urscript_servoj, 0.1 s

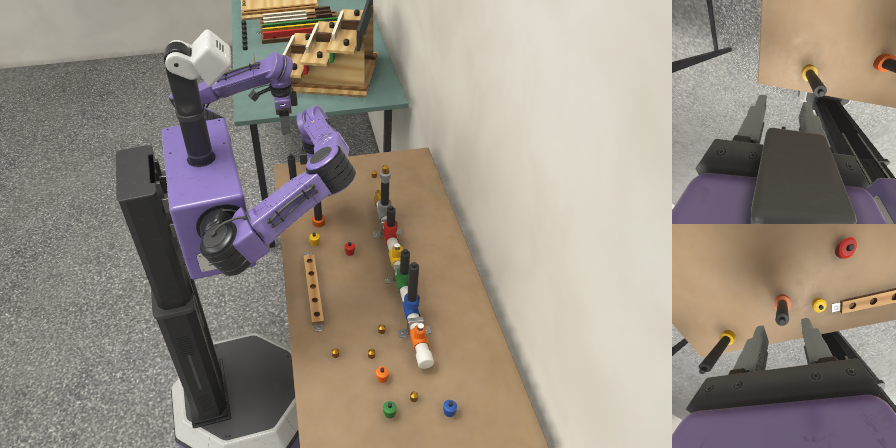R joints 114 -8 74 89 90 87 74, 360 143 974, 0 -1 -100, -17 -98 1, 48. L joints 140 111 58 134 -32 -147 80, 320 410 1007, 0 0 -100, -13 -99 0, 48. Torso joints 745. Base. Camera 93 -1251 2146, 16 71 -69, 97 -26 -4
servoj([1.9967, -0.1341, 1.2929, 1.5586, 1.5767, 1.5150, 1.2951]) # right
rq_move(124) # right
servoj([2.4491, 1.9364, 1.0063, 2.3327, -0.5498, -2.5673, 1.3887]) # left
rq_move(124) # left
set_torso([0.745])
set_base([0.000, 0.000, 0.0000])

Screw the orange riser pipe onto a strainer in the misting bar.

servoj([1.9668, -0.1584, 1.2798, 1.5633, 1.5560, 1.4763, 1.2984]) # right
servoj([2.4493, 1.9364, 1.0027, 2.3330, -0.5561, -2.5659, 1.3852]) # left
set_base([0.000, 0.000, 0.0004])
